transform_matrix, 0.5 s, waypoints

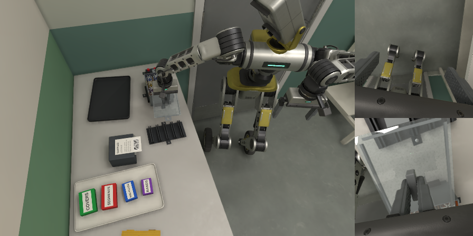R 219 -491 116, 1 0 -100, 21 -98 0, 12. L 404 -7 300, 0 0 -100, 0 -100 0, 110. Base. Camera 898 -399 934, -58 -3 -81, -7 100 1
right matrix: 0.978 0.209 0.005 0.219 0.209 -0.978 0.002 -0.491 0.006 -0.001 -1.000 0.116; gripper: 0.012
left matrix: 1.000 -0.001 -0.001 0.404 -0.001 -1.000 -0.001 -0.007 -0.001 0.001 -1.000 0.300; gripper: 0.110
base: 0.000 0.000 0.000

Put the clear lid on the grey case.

right matrix: 0.956 0.294 0.000 0.096 0.294 -0.956 -0.001 -0.538 0.000 0.001 -1.000 0.116; gripper: 0.007
left matrix: 1.000 -0.001 0.000 0.404 -0.001 -1.000 0.000 -0.007 0.000 0.000 -1.000 0.300
